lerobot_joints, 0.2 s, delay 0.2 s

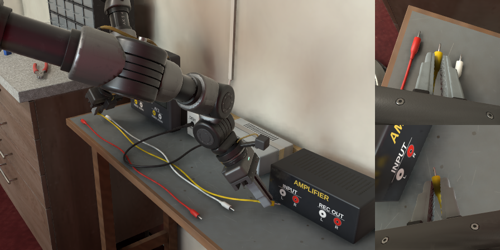R joints 71 6 -110 47 -47 -35 -23, 718 -198 45, 54 -27 -80, -45 -89 0, 10. L joints 81 20 -142 99 -74 -3 109, 349 396 48, -31 56 -77, 88 47 -1, 10. Torso joints 851. Camera 369 -1046 656, 17 89 -42, 98 -19 0
{"right_j1.pos": 70.6, "right_j2.pos": 6.2, "right_j3.pos": -110.3, "right_j4.pos": 47.1, "right_j5.pos": -47.1, "right_j6.pos": -34.9, "right_j7.pos": -22.9, "right_grip.pos": 10, "left_j1.pos": 81.2, "left_j2.pos": 20.1, "left_j3.pos": -142.3, "left_j4.pos": 98.6, "left_j5.pos": -74.4, "left_j6.pos": -3.2, "left_j7.pos": 109.4, "left_grip.pos": 10, "t1.pos": 850.9}

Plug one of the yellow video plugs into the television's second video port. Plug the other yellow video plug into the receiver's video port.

{"right_j1.pos": 81.8, "right_j2.pos": 11.5, "right_j3.pos": -107.6, "right_j4.pos": 71.0, "right_j5.pos": -57.8, "right_j6.pos": -37.2, "right_j7.pos": -19.1, "right_grip.pos": 0, "left_j1.pos": 97.8, "left_j2.pos": 26.7, "left_j3.pos": -139.4, "left_j4.pos": 122.2, "left_j5.pos": -75.6, "left_j6.pos": -10.8, "left_j7.pos": 97.3, "left_grip.pos": 0, "t1.pos": 851.6}
